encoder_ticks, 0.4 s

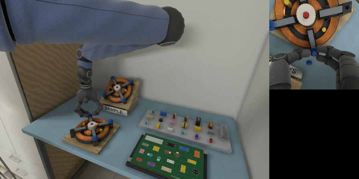R joints 88 26 -113 119 -71 -13 51, 572 -83 54, 0 1 -100, -64 77 1, 14, tips 0 -21 158, 15 16 160, -15 17 160. Torso joints 844. Base. Camera 87 -697 583, 76 48 -44, 54 -84 1
3045,2344,763,3398,1245,1897,2630,14,0,-21,158,15,16,160,-15,17,160,844,0,0,2048

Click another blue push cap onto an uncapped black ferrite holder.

3046,2346,764,3401,1246,1897,2631,25,0,-27,159,15,23,160,-15,24,160,844,0,0,2048
